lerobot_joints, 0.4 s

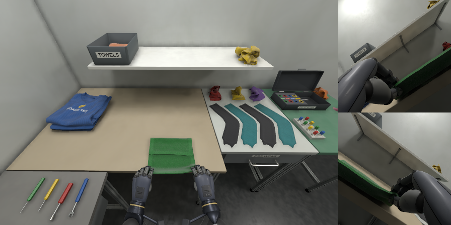R joints -3 41 -66 109 -87 -61 112, 397 -120 32, 79 11 -60, 60 8 80, 0, tips 17 49 124, 23 61 126, 4 57 125, -12 52 122, -28 54 110. L joints -33 0 -16 103 7 24 -16, 399 86 32, 84 -13 -53, -52 9 -85, 0, tips 16 -39 125, 21 -52 126, 4 -54 126, -13 -47 121, -28 -49 109. Torso joints 748. Base. Head 0 43. Camera 133 0 665, 73 0 -68, 0 -100 0
{"right_j1.pos": -2.8, "right_j2.pos": 40.6, "right_j3.pos": -65.7, "right_j4.pos": 109.3, "right_j5.pos": -87.4, "right_j6.pos": -60.8, "right_j7.pos": 112.4, "right_grip.pos": 0, "right_thumb_x.pos": 17.2, "right_thumb_y.pos": 48.5, "right_thumb_z.pos": 123.7, "right_index_x.pos": 22.8, "right_index_y.pos": 60.9, "right_index_z.pos": 125.7, "right_middle_x.pos": 4.3, "right_middle_y.pos": 56.5, "right_middle_z.pos": 124.7, "right_ring_x.pos": -12.4, "right_ring_y.pos": 52.2, "right_ring_z.pos": 121.5, "right_little_x.pos": -28.0, "right_little_y.pos": 54.5, "right_little_z.pos": 109.5, "left_j1.pos": -32.8, "left_j2.pos": -0.5, "left_j3.pos": -15.5, "left_j4.pos": 103.4, "left_j5.pos": 7.3, "left_j6.pos": 24.4, "left_j7.pos": -15.9, "left_grip.pos": 0, "left_thumb_x.pos": 16.3, "left_thumb_y.pos": -39.4, "left_thumb_z.pos": 124.8, "left_index_x.pos": 20.9, "left_index_y.pos": -52.2, "left_index_z.pos": 125.9, "left_middle_x.pos": 3.9, "left_middle_y.pos": -53.6, "left_middle_z.pos": 126.1, "left_ring_x.pos": -12.7, "left_ring_y.pos": -47.2, "left_ring_z.pos": 121.4, "left_little_x.pos": -27.9, "left_little_y.pos": -48.9, "left_little_z.pos": 109.3, "t1.pos": 748.5, "forward.pos": 0.0, "left.pos": 0.0, "turn_left.pos": 0.0, "pan.pos": -0.1, "tilt.pos": 42.9}

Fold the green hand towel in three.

{"right_j1.pos": 2.1, "right_j2.pos": 45.7, "right_j3.pos": -61.9, "right_j4.pos": 122.0, "right_j5.pos": -64.3, "right_j6.pos": -54.2, "right_j7.pos": 95.0, "right_grip.pos": 0, "right_thumb_x.pos": 20.0, "right_thumb_y.pos": 79.5, "right_thumb_z.pos": 106.4, "right_index_x.pos": 20.1, "right_index_y.pos": 39.9, "right_index_z.pos": 117.4, "right_middle_x.pos": 4.7, "right_middle_y.pos": 49.0, "right_middle_z.pos": 121.1, "right_ring_x.pos": -12.4, "right_ring_y.pos": 52.1, "right_ring_z.pos": 121.5, "right_little_x.pos": -27.5, "right_little_y.pos": 54.5, "right_little_z.pos": 109.6, "left_j1.pos": -31.1, "left_j2.pos": -2.8, "left_j3.pos": -13.4, "left_j4.pos": 120.1, "left_j5.pos": 7.6, "left_j6.pos": -7.7, "left_j7.pos": -16.9, "left_grip.pos": 0, "left_thumb_x.pos": 19.6, "left_thumb_y.pos": -75.5, "left_thumb_z.pos": 105.9, "left_index_x.pos": 19.1, "left_index_y.pos": -32.0, "left_index_z.pos": 116.3, "left_middle_x.pos": 4.8, "left_middle_y.pos": -42.4, "left_middle_z.pos": 120.3, "left_ring_x.pos": -12.6, "left_ring_y.pos": -47.1, "left_ring_z.pos": 121.3, "left_little_x.pos": -27.8, "left_little_y.pos": -49.6, "left_little_z.pos": 109.3, "t1.pos": 748.6, "forward.pos": 0.0, "left.pos": 0.0, "turn_left.pos": 0.0, "pan.pos": 0.1, "tilt.pos": 43.0}
